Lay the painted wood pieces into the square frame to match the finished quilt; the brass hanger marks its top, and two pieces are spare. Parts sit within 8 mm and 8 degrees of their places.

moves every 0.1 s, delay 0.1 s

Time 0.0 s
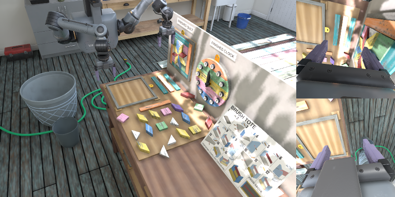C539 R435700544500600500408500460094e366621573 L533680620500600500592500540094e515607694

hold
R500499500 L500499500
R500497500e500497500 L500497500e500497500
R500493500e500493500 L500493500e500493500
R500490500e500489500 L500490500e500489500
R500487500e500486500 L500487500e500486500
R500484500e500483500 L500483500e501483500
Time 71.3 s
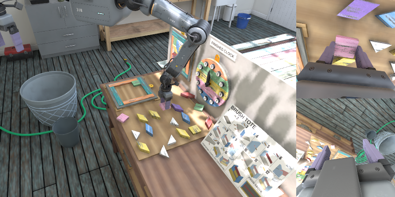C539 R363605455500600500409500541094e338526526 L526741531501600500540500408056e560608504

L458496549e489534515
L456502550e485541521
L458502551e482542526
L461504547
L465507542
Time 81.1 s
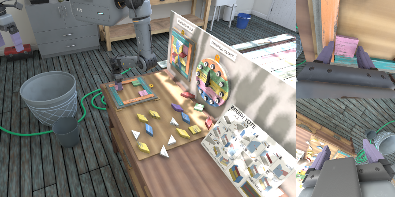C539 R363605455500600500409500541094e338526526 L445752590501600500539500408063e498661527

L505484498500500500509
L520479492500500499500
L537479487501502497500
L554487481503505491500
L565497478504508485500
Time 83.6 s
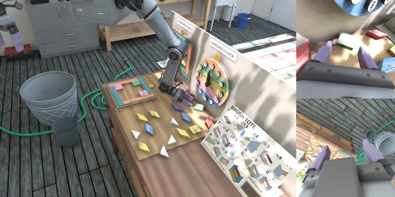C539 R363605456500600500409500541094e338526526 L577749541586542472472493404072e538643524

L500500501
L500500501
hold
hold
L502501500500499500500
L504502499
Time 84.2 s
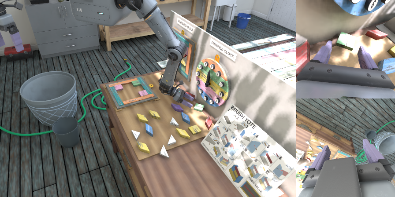C539 R363605455500600500409500541094e338526526 L577750541586542472473493404072e538643524

L508503498500499500500
L510504497
L511505496
L510505496
L508504498
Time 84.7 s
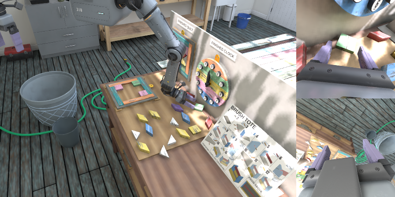C539 R363605455500600500409500541094e338526526 L582752539587542473474493404072e537644524

L506503498
L505503498
L505502498
L503501500
hold
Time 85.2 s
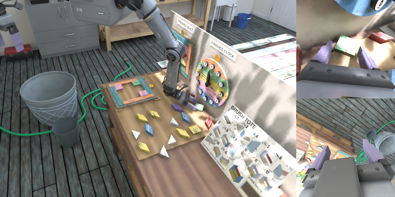C539 R363605455500600500409500541094e338526526 L585753538587542473474493404072e536645525

hold
L500500500500500500472
hold
hold
hold
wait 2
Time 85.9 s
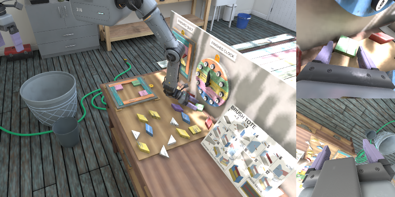C539 R363605455500600500409500541094e338526526 L585753538587542473474493404057e536645525

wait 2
L500499500
L498497502
L494495506
L490495510
L486495513
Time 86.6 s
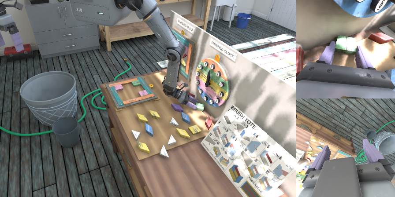C539 R363605455500600500409500541094e338526526 L583752540587542473474493404056e538644525

L483495515
L473494523
L461494532500502499500
L453496535501510499500
L451498532501518498500
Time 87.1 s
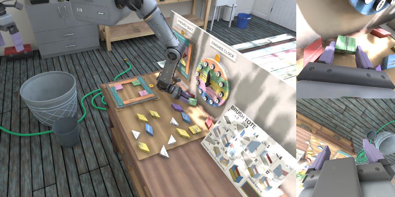C539 R363605455500600500409500541094e338526526 L568749553586542471471493405056e534647531

L455499526500521498500
L460501522500518498500
L469502517500512499500
L476504515500506499500
L486506510500503500500
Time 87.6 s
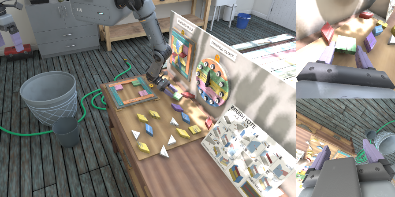C539 R362605456500600500409500541094e338526526 L546749566574540446443495418056e517655544

L492507506
hold
hold
hold
L500502500
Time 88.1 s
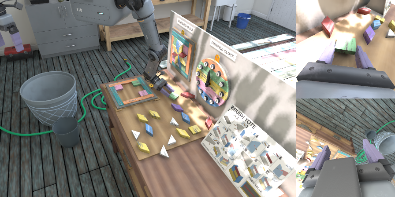C539 R363605455500600500409500541094e338526526 L543751568573540445442495419056e513656546

L500503500
L500503501
L500502501500500500512
hold
hold
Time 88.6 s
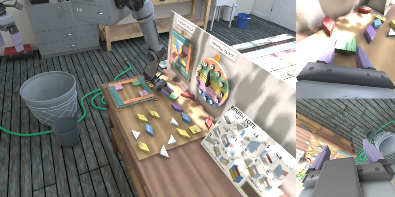C539 R363605455500600500409500541094e338526526 L543752568573540445442495419056e512656548

hold
hold
hold
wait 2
L498494501
L496487504501498501500
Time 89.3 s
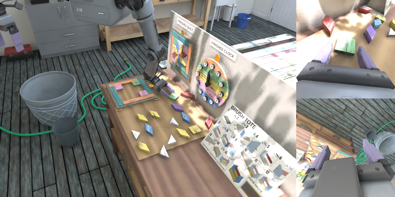C539 R363605455500600500409500541094e338526526 L543752568573540445442495419068e513656547

L496487507504490507500
L496489508506481513514
L497491507506474519500
L496494508506469525500
L496495507503467528500
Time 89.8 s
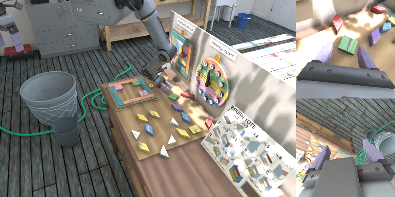C539 R363605456500600500409500541094e338526526 L541746572574562474472493404073e535646530

L496495505500466528500e532468453
L498495503497466527500
L500497500494466527500
L502499498491466526500e518474480
L503501494487466525500e523476505
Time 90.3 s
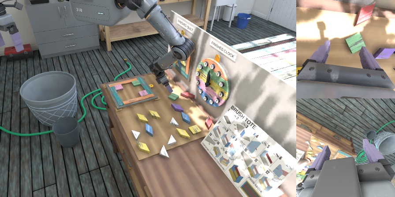C539 R363605455500600500409500541094e338526526 L539744574538592507539490408082e548630510

L506501490485469522500e522481519
L509502487485473517500
L511503487489483511500
L511503490495493505500
L507502494
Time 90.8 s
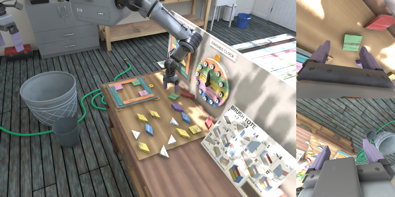C539 R363605456500600500409500541094e338526526 L544745568507600495579491439082e555624516

L503501498
hold
hold
L500507500
L501514500
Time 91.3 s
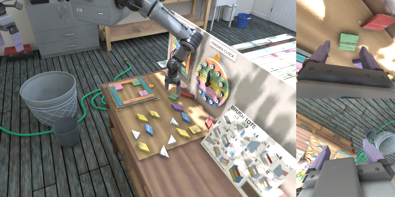C539 R363605455500600500409500541094e338526526 L545745567507600495579491439082e555625517

L500519499
L502520499
L501516499
L501510499
hold
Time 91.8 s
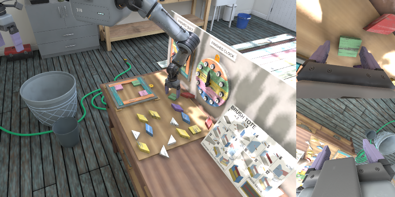C539 R363605456500600500409500541094e338526526 L545754567507600495579491439082e552630519

L500501500
hold
L500500500500500500463
L500501500
hold
hold
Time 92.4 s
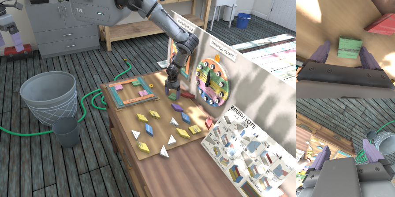C539 R363605455500600500409500541094e338526526 L545755567507600495579491439082e551630519

hold
hold
hold
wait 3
L500493500
L499485500
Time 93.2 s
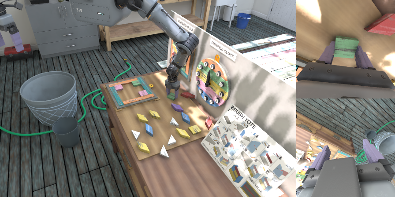C539 R363605455500600500409500541094e338526526 L545755567507600495579491439057e552629519

L497474499
L487467498500501500500e508484489
L467470496499505500500e502492489
L447479494499508500500e495504493
L434490494500511500500e488516496
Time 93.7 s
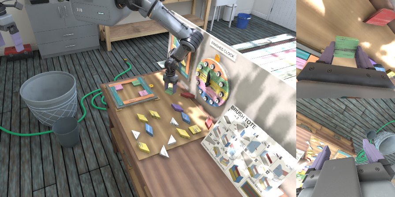C539 R363605455500600500409500541094e338526526 L532740565507600494574491434057e554624514

L430498493500514500500e481524498
L428502492500515500500e475529499
L428502492500515501500e471530499
L429502492500515501500e467531498
L430501493500514500500e463530498
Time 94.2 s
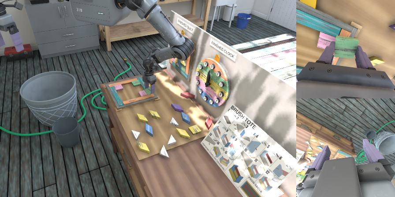C539 R363605455500600500409500541094e338526526 L496740562505600493555491417057e540640513

L433502493500512500500
L438505493500510500500
L451511495500506500500
L465515497
L481516498
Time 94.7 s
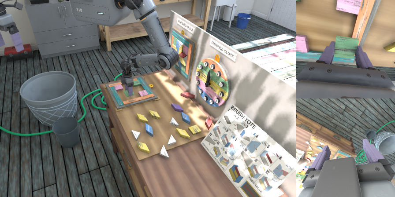C539 R362605455500600500409500541094e338526526 L464743558504600492540491409057e525651517

L492514499
hold
L500502500
hold
hold
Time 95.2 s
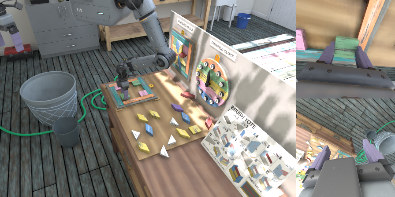C539 R363605455500600500409500541094e338526526 L460748558504600492540491409057e524652520

L500502500
L500504500
L500505501500501500500
L500506500
L499507498
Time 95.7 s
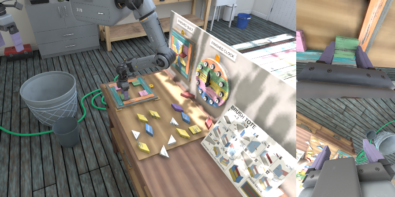C539 R363605455500600500409500541094e338526526 L460750558504600492539491408057e524652521

L499508497500500500510
L499505497500500500506
L499502498
hold
hold
hold
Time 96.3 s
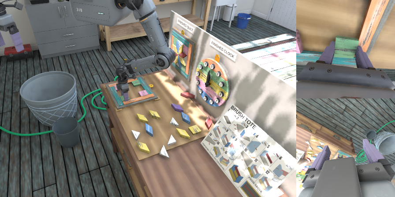C539 R363605456500600500409500541094e338526526 L460752557504600492539491408057e523652522

hold
hold
hold
hold
L501493500
L501484498500500500493
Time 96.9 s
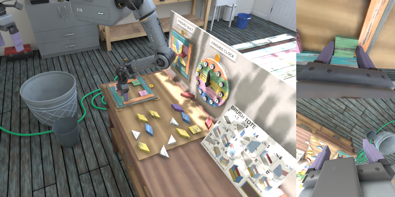C539 R363605455500600500409500541094e338526526 L460752557504600492539491408063e524652522

L504476488500501500500
L507473476500505500500
L513481458501518500500
L516492445502531500500
L518499438502539500500e530469476
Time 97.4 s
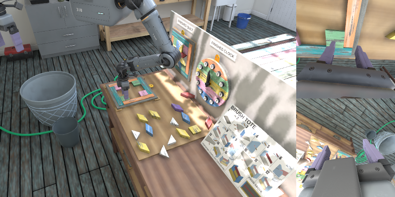C539 R362605456500600500409500541094e338526526 L464741543502600493521492402056e536642511

L518502438502542500500e519472471
L519503437502543500500e511475468
L520504438503543499500
L520504438503542498500
L519503439502541498500
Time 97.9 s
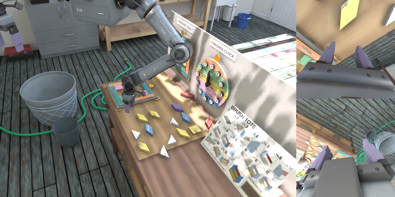C539 R363605455500600500409500541094e338526526 L474742508498600497444496417056e541629495

L518503444502537498500
L517503449501531498500
L513503458501519499500
L510502468500509500500
L506501477
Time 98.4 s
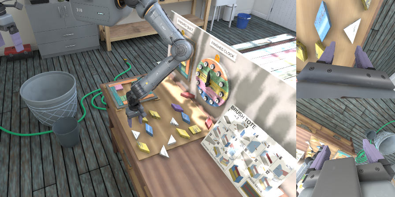C539 R363605455500600500409500541094e338526526 L483744481500600500409500459056e540623486

L505501486
L502501494
L501500498
hold
hold
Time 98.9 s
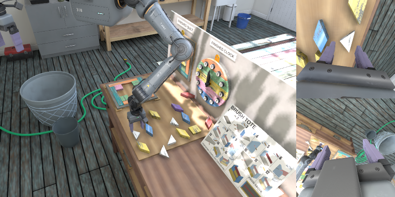C539 R363605455500600500409500541094e338526526 L484744475500600500408500460056e540622485

L500507500
L500515500501500499500
L499520501
L499520500500500500500
L500516500
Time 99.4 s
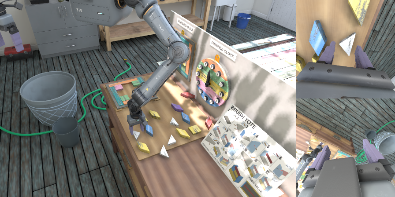C539 R363605455500600500409500541094e338526526 L484752475500600500408501460056e536627486

L501510500
L500505500
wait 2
L500499500500500500472
L500500500
hold
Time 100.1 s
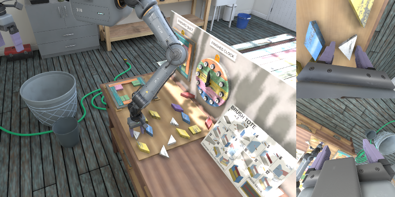C539 R363605455500600500409500541094e338526526 L484755475500600500408500460056e534629486

hold
hold
hold
hold
hold
L500494500
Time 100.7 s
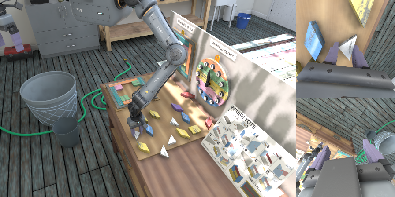C539 R363605455500600500409500541094e338526526 L484755475500600500408501460039e534629486

L500485501
L499473504
L495466512
L489470532
L482479552e505498505
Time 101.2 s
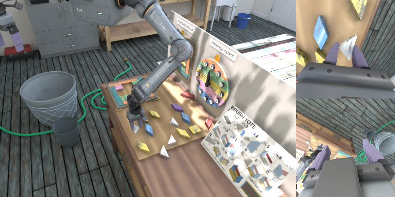C539 R363605455500600500409500541094e338526526 L482741482500600500409500460039e541622486

L478490565
L476498567
L477502569
L477501569
L476501569
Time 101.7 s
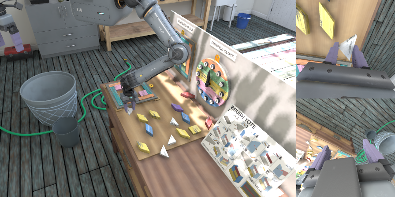C539 R363605455500600500409500541094e338526526 L469739519500600500409501460039e537632494

L476501568
L476501568
L477501567
L478502564
L480504558
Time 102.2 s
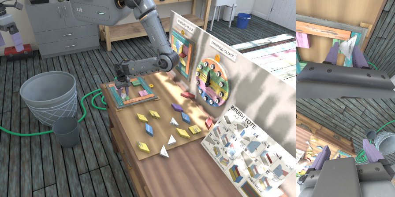C539 R363605456500600500409500541094e338526526 L457740556500600500408501460039e521648504

L484509548500500501500
L488513536
L493514520500500500500
L497513509
L500508502
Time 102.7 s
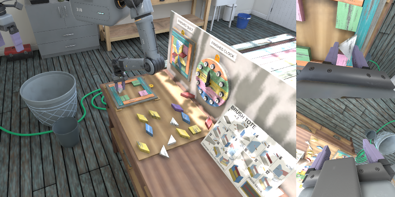C539 R363605456500600500409500541094e338526526 L451746573500600500409500460039e507656511

hold
hold
L500502500
L500505501
L499507501
L499508500
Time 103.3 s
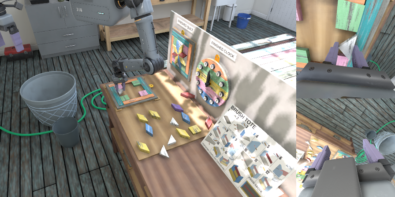C539 R363605455500600500409500541094e338526526 L451748573500600500409500460039e507656512

L499509499
L498508499500500500510
L499505499500500500507
hold
hold
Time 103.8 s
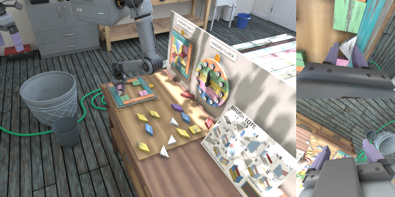C539 R363605455500600500409500541094e338526526 L450752573500600500409500460041e506657513

hold
hold
hold
hold
L500492500
L501484497500500500510
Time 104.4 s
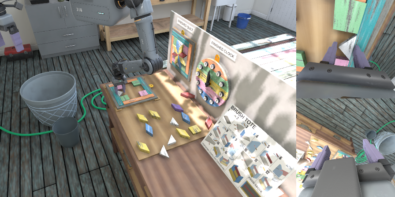C539 R363605455500600500409500541094e338526526 L450751573500600500409500460046e506657513

L507476486
L514473473
L524482457501500500500
L529494445502501501500
L532500440503501501500
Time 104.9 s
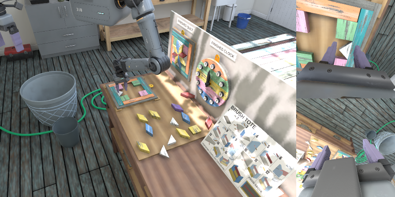C539 R363605456500600500409500541094e338526526 L458741558500600501408500460056e522646501

L532502440503501501500e539465478
L533503441504501501500e531464478
L532503440504501502500e526464480
L532503441503500501500
L532503441503500501500
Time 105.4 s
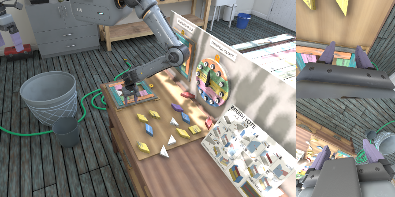C539 R363605455500600500409500541094e338526526 L476742525497600508408500462056e540627490

L532503441504501501500
L533503440504501501500
L532502441503501502500
L532502441503501502500
L532503441504501501500
